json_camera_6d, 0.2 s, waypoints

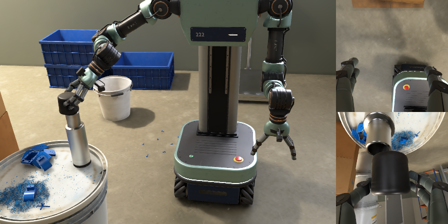R -382 -45 1319, -68 73 3, 43 42 -80, 64, tips 0 -44 145, 12 39 146, -12 37 146. L 404 158 1328, 5 87 49, -98 -5 18, 126, tips 0 75 145, 12 -74 147, -12 -74 147. Camera 1317, -4 -87 -49
{"right": {"position": [-0.382, -0.045, 1.319], "rotation": [0.598, 0.531, 0.601, 0.427, 0.424, -0.799], "gripper": 0.064, "thumb": [0.000, -0.044, 0.145], "index": [0.012, 0.039, 0.146], "middle": [-0.012, 0.037, 0.146]}, "left": {"position": [0.404, 0.158, 1.328], "rotation": [-0.181, 0.492, -0.852, -0.982, -0.049, 0.180], "gripper": 0.126, "thumb": [0.000, 0.075, 0.145], "index": [0.012, -0.074, 0.147], "middle": [-0.012, -0.074, 0.147]}}

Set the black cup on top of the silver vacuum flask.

{"right": {"position": [-0.383, -0.053, 1.335], "rotation": [0.608, 0.532, 0.589, 0.410, 0.426, -0.807], "gripper": 0.049, "thumb": [0.000, -0.016, 0.140], "index": [0.012, 0.016, 0.142], "middle": [-0.012, 0.015, 0.142]}, "left": {"position": [0.404, 0.159, 1.328], "rotation": [-0.181, 0.491, -0.852, -0.982, -0.050, 0.180], "gripper": 0.126, "thumb": [0.000, 0.075, 0.145], "index": [0.012, -0.074, 0.147], "middle": [-0.012, -0.074, 0.147]}}
